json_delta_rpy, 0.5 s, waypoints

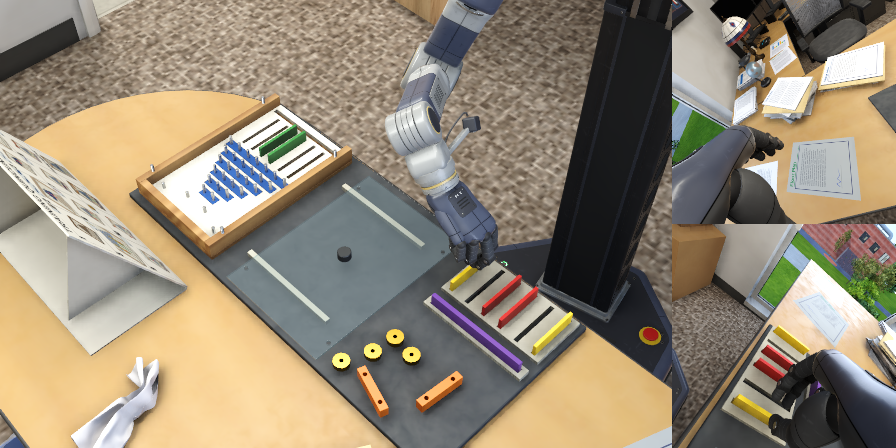R 352 -76 76, 1 4 -100, 22 98 4, 12, tips 15 33 124, 24 61 125, 7 61 125, -10 40 66, -22 39 60. L 371 334 413, 0 0 -100, -100 0 0, 96, tips 15 12 123, 21 -106 124, 4 -106 125, -13 -107 122, -28 -104 102. Base. Camera 1179 297 1189, -52 -40 -76, -58 82 -4

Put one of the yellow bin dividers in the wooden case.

{"right": {"position": {"x": -1.5, "y": 0.5, "z": -32.5}, "grip": 0.05, "thumb": {"thumb_x": 0.0, "thumb_y": 4.0, "thumb_z": 0.0}, "index": {"index_x": 0.0, "index_y": -4.0, "index_z": 0.0}, "middle": {"middle_x": 0.0, "middle_y": -5.8, "middle_z": 0.1}, "ring": {"ring_x": 0.0, "ring_y": 0.0, "ring_z": 0.1}, "little": {"little_x": 0.2, "little_y": 0.0, "little_z": 0.1}}, "left": {"position": {"x": 0.1, "y": 0.1, "z": 0.0}}, "base": {"forward": -0.2, "left": 0.0, "turn_left": 0.0}}
